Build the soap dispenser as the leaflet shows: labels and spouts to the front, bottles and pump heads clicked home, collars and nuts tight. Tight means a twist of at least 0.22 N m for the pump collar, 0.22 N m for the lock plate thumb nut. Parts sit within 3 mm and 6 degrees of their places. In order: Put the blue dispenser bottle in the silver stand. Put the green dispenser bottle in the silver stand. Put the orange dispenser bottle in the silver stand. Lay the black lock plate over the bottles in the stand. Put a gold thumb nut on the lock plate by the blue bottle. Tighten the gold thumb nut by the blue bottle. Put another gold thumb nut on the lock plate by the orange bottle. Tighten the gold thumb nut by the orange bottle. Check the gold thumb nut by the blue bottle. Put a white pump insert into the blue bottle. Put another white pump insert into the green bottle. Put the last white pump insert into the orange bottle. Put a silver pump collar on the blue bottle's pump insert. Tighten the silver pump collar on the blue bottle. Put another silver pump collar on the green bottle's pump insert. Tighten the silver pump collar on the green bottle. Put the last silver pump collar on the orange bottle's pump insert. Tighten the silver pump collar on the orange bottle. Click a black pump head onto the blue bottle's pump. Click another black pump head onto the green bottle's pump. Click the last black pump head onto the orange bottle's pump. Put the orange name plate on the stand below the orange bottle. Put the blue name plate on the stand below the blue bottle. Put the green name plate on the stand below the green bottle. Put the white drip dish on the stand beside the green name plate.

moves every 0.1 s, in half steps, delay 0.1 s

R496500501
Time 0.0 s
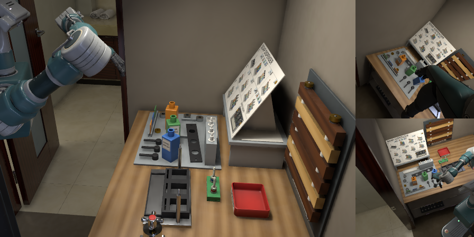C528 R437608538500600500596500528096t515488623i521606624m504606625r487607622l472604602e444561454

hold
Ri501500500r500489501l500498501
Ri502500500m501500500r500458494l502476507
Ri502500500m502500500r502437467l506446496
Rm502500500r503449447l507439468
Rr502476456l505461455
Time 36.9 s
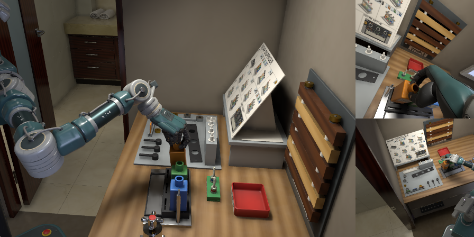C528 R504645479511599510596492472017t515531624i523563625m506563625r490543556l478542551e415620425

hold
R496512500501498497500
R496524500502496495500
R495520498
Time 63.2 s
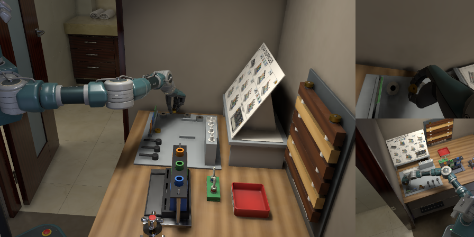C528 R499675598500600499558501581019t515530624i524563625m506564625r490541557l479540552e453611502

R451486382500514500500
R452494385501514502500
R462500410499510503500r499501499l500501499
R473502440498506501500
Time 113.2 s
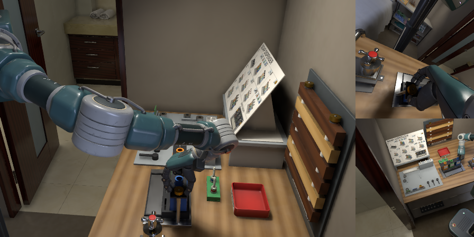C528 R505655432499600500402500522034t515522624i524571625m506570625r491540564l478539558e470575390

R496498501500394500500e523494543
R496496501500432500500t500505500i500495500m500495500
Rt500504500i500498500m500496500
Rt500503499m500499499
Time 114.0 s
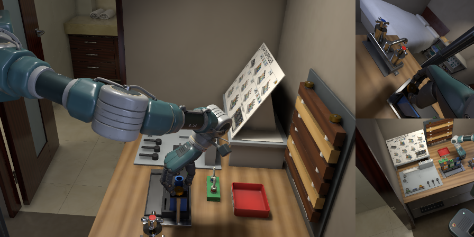C528 R505654432500600499403499475020t514530624i524566625m506563624r490540565l479539558e473574394

R495498498500612500500t504511497i499493499m500496499
R493498498502614499500t502504499i500499500m500499500r499500500l500499501
R493498498502606499500t502500500i500502500m500501500r500500502e456490433
R493498498500566500500t502499500i500503500m500502500
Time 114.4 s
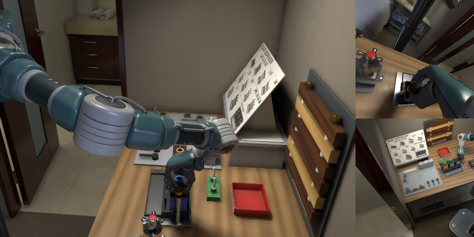C528 R505655432500600499421500561019t511529624i524564625m506562624r490540563l479539557e463574379

R496498500500524500500t503499500i500504500m500503500
Rt502499500i500504500
R496498501502494499500t502498500i500503500m500503500
R496498501502454499500t502498500i500501500
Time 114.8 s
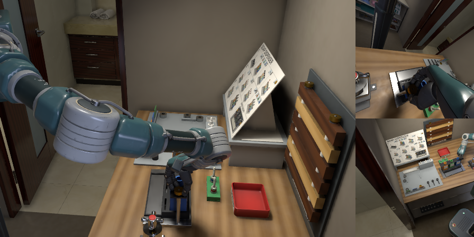C528 R505655432499600499434500576025t512526624i524568625m506565624r490540564l479539558e461573377

R496500501500410500500
R498498507498390501500t501499500m500502500l500500501
R498498505497388499500t501502500i500499500m500499501r500500502l500500502e540500566
R496498501499388498500t501504500i500496500m500497501
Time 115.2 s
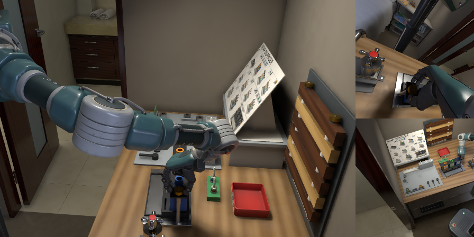C528 R505655432499600500402500521029t514525624i524570625m506568624r490540564l479539558e470575390

R496496500500394500500t501504501
R496498501498432501500i500496500m500496500
Rt500498500i500496500m500497500
R498498501t500504499i499499500m500499500
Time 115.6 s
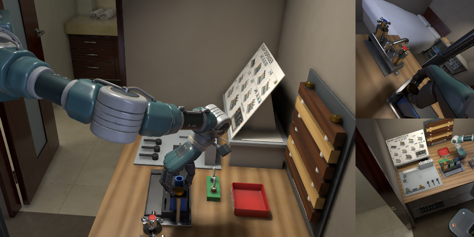C528 R505654432500600500407500463023t515527625i524567625m506564625r490540566l479539560e473574394

R498498501500508500500t501513497i499495499m500496498r500501498l500501498
R498500501500546500500t502521494i498491497m500492496r500500497l501500497e498500494
R497500499500588500500t502522493i499489497m499490496l501500497
R496498500500608500500t503521493i499488497r500500497l501501497
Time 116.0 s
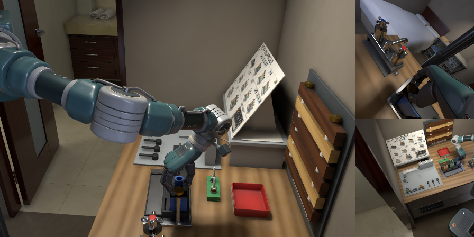C528 R505654432500600499403499474019t514530624i524566625m506562624r490540564l479539558e472574394

R495498498500612500500t503516495i499491497m500493497l500500499
R493498498500614500500t502505499i499498499m501498499r500500501e460494434
R494498500502606499500t502500500i499502500m501501500l500500502
R494498500502566499500t502499500i499503500m500502500l500500501
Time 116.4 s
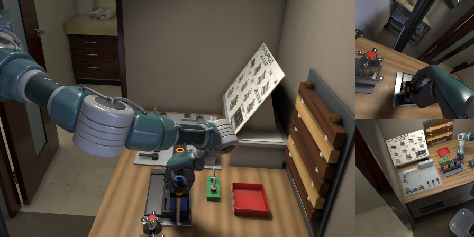C528 R505655432499600499421500561019t511529624i524564625m507562624r491540563l479539556e463574379

R493498498500526500500t503499500i500504501m500503500l500500501
R496498501t503499500i500504500m500503500
R496498501500492500500t503497500i500505500m500506500
R496500501502452499500t503496500i500503500m500506501r500500501l500500501
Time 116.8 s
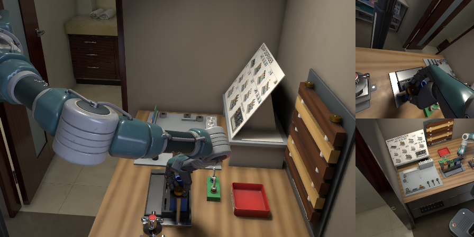C528 R505654432499600499434500576026t513526624i523569625m507566624r490540564l479539557e461574377

R497500503500412500500t503496500r500500502l500500502e546508564
R498498505500392500500t501498500
R500496504499386498500t500504500i500498500m500497500
R496498501497386499500t499505500i500495500m500495500e533498558
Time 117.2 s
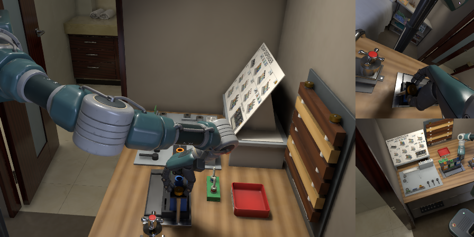C528 R505655432499600500405499531034t516522624i523571625m507571625r491540565l478539559e468575386

R496498500498394501500t500505500m500495500
R498496501498434501500t500504500i500495500m500495500
R498498501498476501500t500504500i500495500m500496500
Rt500502499i500498499m500499499
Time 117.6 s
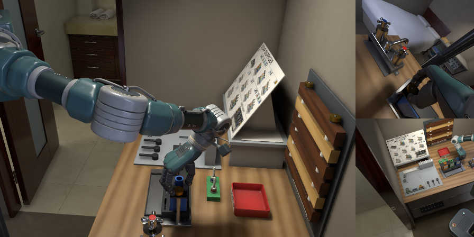C528 R505654432499600499408499462023t515528624i524567626m507564625r490540566l478539559e473574395

Rt501511497i499494498m499496498r500501498l501500499
R498498501499508498500t502519494i499490497m499492496r500500497l501500497
R496498501499546498500t502521493i499489497m499491496
R496498500502588499500t502520493i498487496m500491496r500500497e484504470
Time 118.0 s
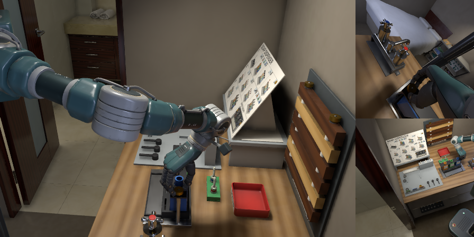C528 R505654432500600499406499467019t515530624i524566625m506562624r491540563l479539557e472575394

R495498498502608499500t503520493m500493497r499500497l500500498
R495498498500612500500t503515496i498491498m500495499r500500498
R494498500500614500500t502505499i500497500m500498500r500500501l501500500
R494498500502606499500t502500500i501501500m500501500l500500501e456488433
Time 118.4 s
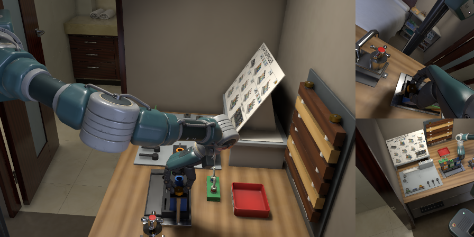C528 R505655432500600499406500534018t512530624i524564625m506561624r490540561l479539555e468575386

R494498500502566499500t502499500i501503500
R494498500502526499500t502499500i500504500m500502500r500500501l500500501
Rt502499499i500504500m500502499
R496498501500492500500t502497500i500504500m500504500
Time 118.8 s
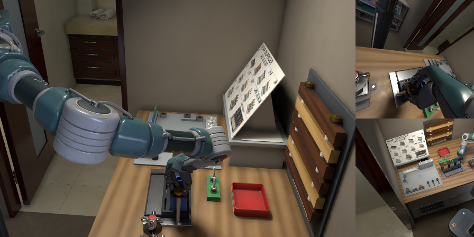C528 R505655432500600500435500576024t512527624i524567625m506563624r491540562l479539556e461573376

R496498501500452500500t502498500
R496498501500412500500t502498500
R498500505498392501500m500503500r500500501l500500501e550510575
R500498504498388501500t501502500i499497500m501500501r499500503l500500503
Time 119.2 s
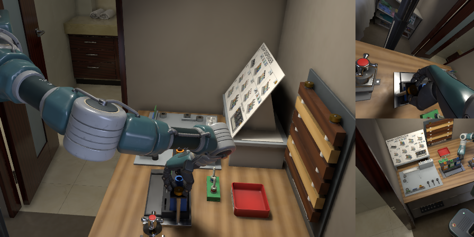C528 R505655432500600500409500541030t514524624i525571625m506567624r491540563l479539557e468575386

R499496503500386500500t501504501i499495500m501498501
R496498500500394500500e523494543
R496498500498432501500t500503500i500495500m500496500r500500501
Rt500505500i500501500m500496500
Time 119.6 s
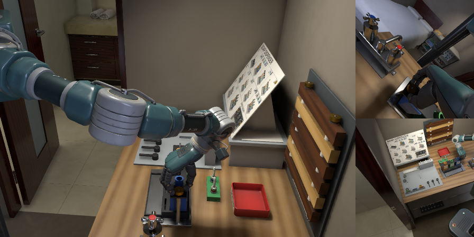C528 R505655432499600500404499472024t515527624i524567625m507566625r490540566l479539559e472575394

Rt500507498i499497499m500498499r500500499l500500499
R498498501499508498500t501514496i499493498m499496498r500500497l500500497
R496498501499546498500t501512496l501500497
R496498500500588500500t501513496i499492498m500494498r500500497
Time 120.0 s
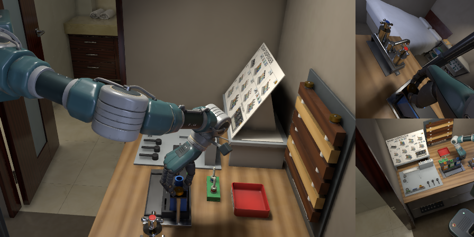C528 R505654432500600499406499467020t515530624i524566625m506564624r490540564l478539558e472575394

R496498500502608499500t502514496i498491498r500500497l501501498e477504455
R495498498502612499500t503512497i499494498m500497499r500500498l500500498
R493498498500614500500t502504499i500498499m499499499r500500501l500499500
R494498500500606500500t502500500i500502500m499501500l500499501
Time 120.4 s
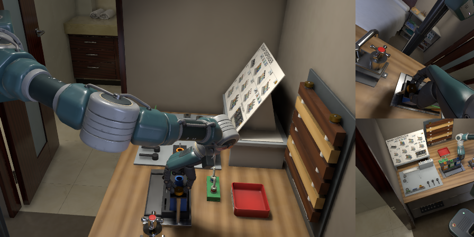C528 R505655432500600499406500534018t512530624i524564625m506562624r490540561l479540555e468575386

R494496500500566500500t502499500i500503500m500502500e469490458
R494496500502526499500t503499500i500504500m500503500
Rt502499500i500504500m500503500
R496500501500492500500t502497500i500504501m500504500
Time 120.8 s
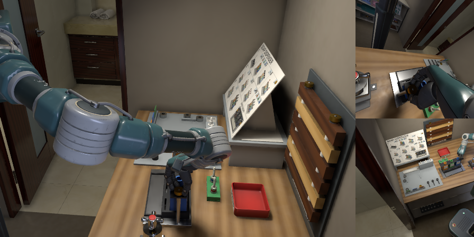C528 R505654432500600499435500576025t512526624i524568625m506565624r490540563l479539556e461573376

R496500501500452500500
R497500503500412500500t502498500i500501500
R498498505500392500500m500502501r500500501l500500501e549506573
R499498503500388500500t502503500i500496500m501500501r500500503l500500503
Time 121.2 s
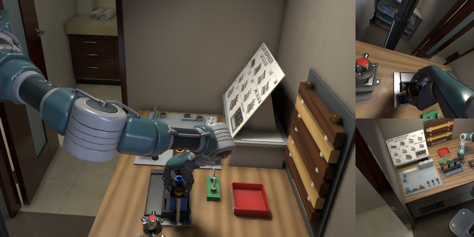C528 R505655432500600500413500550030t513524624i524571626m506568624r490540563l479539556e465575382

R498496501497386499500t501504500i500496500m501497501
R496498500497394499500i500496500e523494543
R496496501498432501500t500503500i500495500m500495500
Rt500503500i500495500m500496500
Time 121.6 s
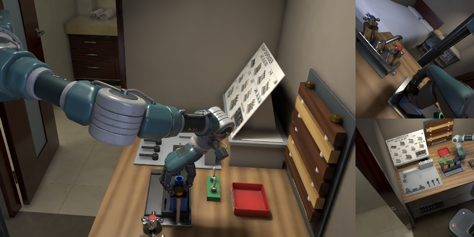C528 R505655432500600500404500471025t515527624i524567625m507566625r490540566l478539559e472575394

Rt500502500i500498500m500499500
R498500501500508500500t501511497i499495498m500496498r500501498l501501498
R498500501500546500500t502519494i498491497m499493496r500500497
R497500499499588498500t502521493i498489496m499492496l501501497
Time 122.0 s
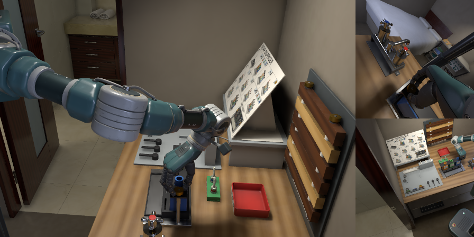C528 R505654432499600499407499463021t515528624i524566626m507563625r490540565l478539559e473574395

R496498500499608498500t503521493i498488496m499492497r500500497e474504454
R495498498502612499500t503515496i499491498m500494499
R494498500502614499500t502505499i500498500m500498500r500500501l500500501
R494498500500606500500t502500500i500501500m500501500e453488432
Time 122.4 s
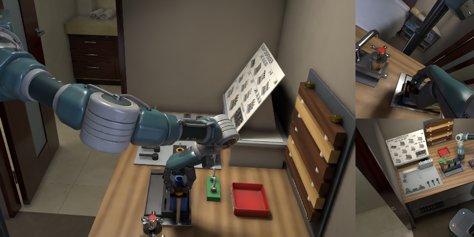C528 R505655432500600499410500544018t512530624i524564625m506561624r490540562l479540556e465575382

R494498500501568502500t502499500i500503500m500502499
Rt503499500i500504500m500503500
R496498501502504499500t502499500i500504501m500502500
R496498501501492497500t502498500i500504500m500504500
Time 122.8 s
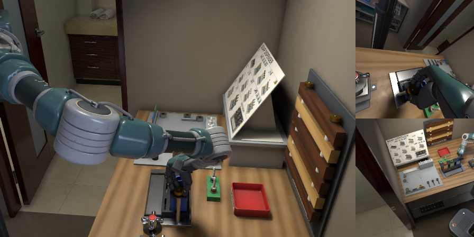C528 R505655432499600499434500576024t512526624i524567625m506564624r490540563l479540557e461574377

R496500500499454498500
R496500501500412500500t502498500
R498498505500392500500t501499500m500502500e549508573
R498498505498388501500t501502500i500498500m501500501r500500503l500499502
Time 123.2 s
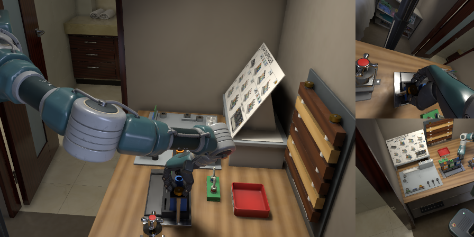C528 R505655432500600500409500541029t514525624i524570625m506567624r490540564l479540557e468575386

R497496503497386499500t501504500i500496500m501498501
R496498501498394501500i500496500e523494545
R497498499498434501500t500503500i500496500m500496500
R498496501498476501500t500498500i500496500m500496500
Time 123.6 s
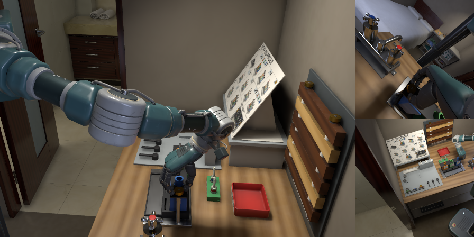C528 R505655432500600500404500471025t515527624i524567625m507566625r490540566l479539559e472575394

Rt500502500i499498500m500499500
Rt501510498i499496499m500497499r500500498l500500498
R498498501500508500500t502518495i498492497m499494497r500500497l501500497
R496500501500546500500t502519494i499491497m499492496
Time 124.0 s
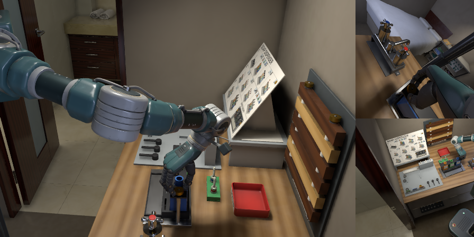C528 R505654432499600499408499461022t515528624i524566626m507564625r490540566l478539559e473574395

R496500500499588498500t501519494i498488496m499491496r500500497l501501497
R496498500501608497500t502519494i498487497m500493498r500500497e473504452
R495498498502612499500t503515496i499491498m500495499r500500498
R496498500502612499500t502505499i500498500m500499500r500500501l500499501
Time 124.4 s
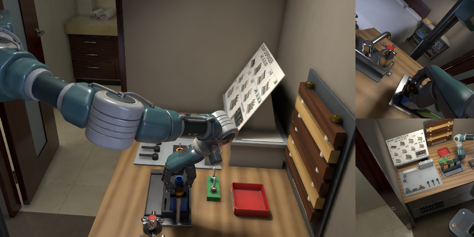C528 R505655432500600499401500514017t512530623i524564625m506561623r490540562l479540555e470575389

R494498500500606500500t502500500i500502500m500501500r500500502e453490432
R494498500500568500500t503499500i500503500m500502500
Rt503499500i500504500m500502500
R496500501502504499500t503499500i500504500m500502499
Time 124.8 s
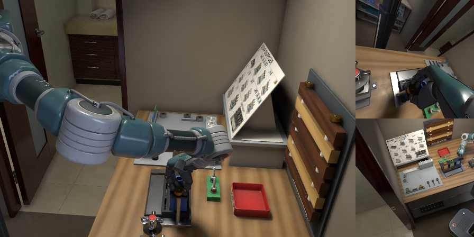C528 R505654432499600499433500574022t511528624i524565625m506563624r490540563l479539556e461574377

R496500501502494499500t502498500i500503500m500503500
R496498500500454500500m500503500
R496498501500412500500t502499499
R498498505500392500500t501500500e549506573
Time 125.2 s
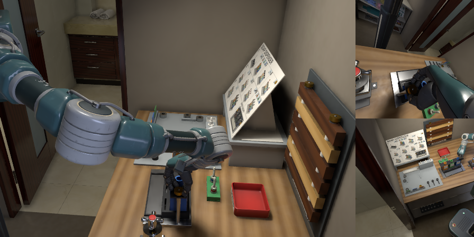C528 R505655432500600500425500566027t513525624i524569625m506566624r490540563l479539556e463575379

R498498505498386501500t501502500i500498500m501500501r500501503l500500504
R497498503497386499500t501503501i500496500m501498501
R496498501497394499500i500496500e523496543
R496496500498434501500t500503500i500496500m500496500
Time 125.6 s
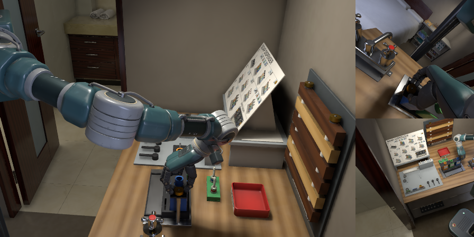C528 R505655432500600500401500490026t515526624i524568625m506566625r490540565l479539559e471576392

R498496501498476501500t500504500i499500500
Rt500505499i499498499m500499500l500500499
R498500501500506500500t501513496i499493498m499496498r500500497l500500498
R496500500500546500500t502518494i499489497m499493497l501500497
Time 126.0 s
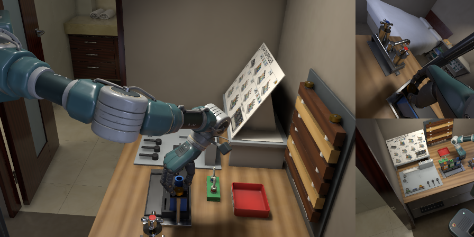C528 R505654432499600499408499461022t515528624i524567625m507563625r490541566l479539560e473575395

R496498500500588500500t501514496i499491498m500494498
R495498498500608500500t502515496i499491498r499500497l501501497e477502457
R495498498502614499500t503512497i499493499r500500498
R496498500501614497500t502504499i500499499m499499499r500501500l500500501
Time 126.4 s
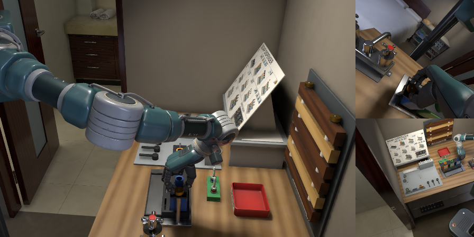C528 R505655432499600499401499513018t512530624i524564625m506561624r490541563l479539557e470576389

R493498498500606500500t502500500i500502500m499500500r500500502
R494498500501568502500t502499500i500503500m499501500r500500502
Rt503499500i500503500m500502500
R496498501500506500500t502499499i500503500m500502499
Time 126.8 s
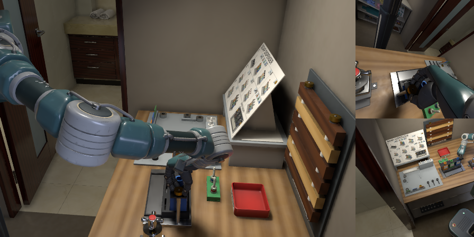C528 R505655432499600499433500574022t511527624i524566625m505563624r490541563l479539557e461575377

R496498501499494498500t503498500i500504500m500504500
R496500501499454498500t502498500i500503500e525500533
R496498501500412500500t502498500
R500498504500392500500t501499500
